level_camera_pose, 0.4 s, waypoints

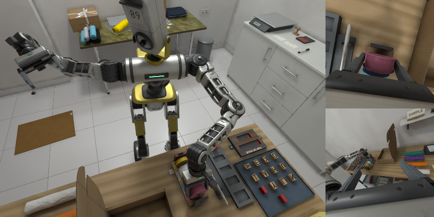R -435 426 531, 67 29 -68, -74 13 -66, 110. L 156 786 226, 12 93 -34, -94 0 -34, 79. Base. Camera 854, 1 75 66, 100 -1 0
R391607383567529432426513434110 L539696306512593466406500466079 B500500500

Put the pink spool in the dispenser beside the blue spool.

R391606383 L539697306512593466406500466075
